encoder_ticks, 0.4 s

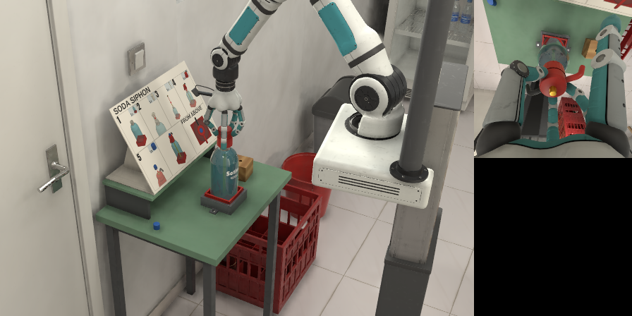R joints 17 34 112 0 34 126, 528 -138 275, 0 0 -100, -80 -61 0, 39, tips 0 -27 146, 100 -33 140, 17 22 146, -16 22 146, -89 -29 145. Torso joints 863. Camera -114 1542 1311, 28 -80 -53, -94 -35 2
2237,2434,3324,2053,2437,3479,39,0,-27,146,100,-33,140,17,22,146,-16,22,146,-89,-29,145,863

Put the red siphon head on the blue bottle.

2235,2435,3325,2046,2433,3951,27,0,-29,146,99,-32,140,17,23,146,-17,22,146,-89,-29,145,863
